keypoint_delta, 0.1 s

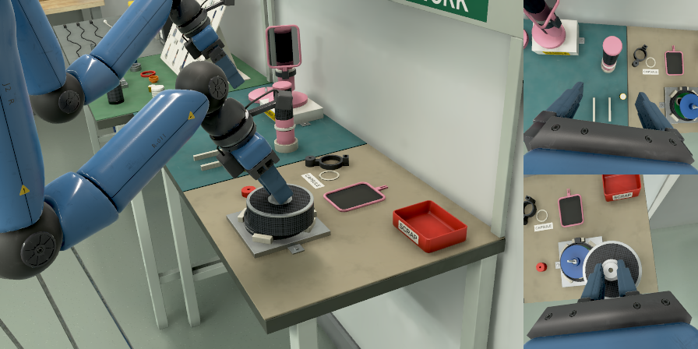R -14 476 865, 42 88 20, 42 0 -91, 25. L -100 411 1286, 48 87 10, 22 -1 -98, 94. Base. Camera 616, -4 46 89, 100 8 0

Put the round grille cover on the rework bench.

R502522466513501474491500517 L500500500 B500500500
